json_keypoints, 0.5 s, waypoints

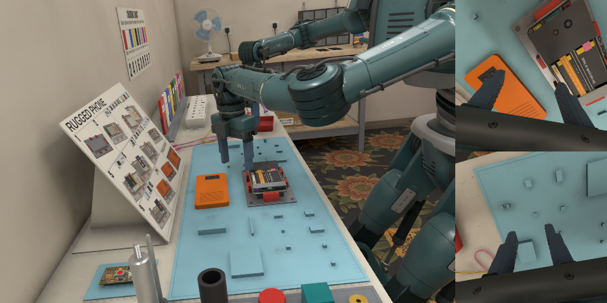R 400 -285 93, 0 0 -100, 0 100 0, 40. L 478 -24 64, -1 0 -100, -68 73 1, 73. Base. Camera 497 817 408, 0 -94 -35, -100 3 -9
{"right": {"points": [400.3, -285.1, 213.1, 400.0, -314.4, 92.9, 399.9, -254.9, 93.2]}, "left": {"points": [478.6, -24.6, 184.2, 446.3, 9.5, 64.5, 509.5, -58.2, 63.9]}, "base": [0.0, 0.0, 0.000]}

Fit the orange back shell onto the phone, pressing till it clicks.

{"right": {"points": [400.3, -285.5, 213.3, 400.0, -314.6, 93.1, 400.0, -255.0, 93.5]}, "left": {"points": [544.8, -0.3, 170.1, 487.7, 3.4, 50.0, 602.6, -2.6, 50.2]}, "base": [-0.2, 0.0, 0.000]}
